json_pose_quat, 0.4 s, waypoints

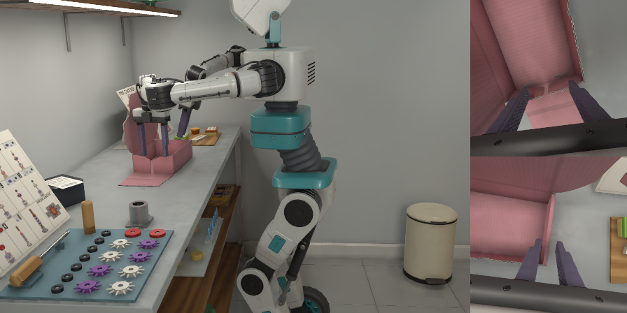R 487 -109 105, 33 -4 -94, 10 -99 8, 28. L 489 136 81, -1 -1 -100, -100 2 1, 77. Base. Camera -322 1683 512, 30 -92 -25, -95 -30 -3
{"right": {"position": [0.487, -0.109, 0.105], "rotation": [0.032, 0.984, 0.057, 0.166], "gripper": 0.028}, "left": {"position": [0.489, 0.136, 0.081], "rotation": [0.007, 0.702, -0.712, -0.002], "gripper": 0.077}, "base": [0.000, 0.000, 0.000]}

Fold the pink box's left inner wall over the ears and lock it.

{"right": {"position": [0.479, -0.111, 0.074], "rotation": [-0.013, 0.968, 0.059, 0.242]}, "left": {"position": [0.486, 0.137, 0.068], "rotation": [0.000, 0.703, -0.712, 0.000], "gripper": 0.078}}
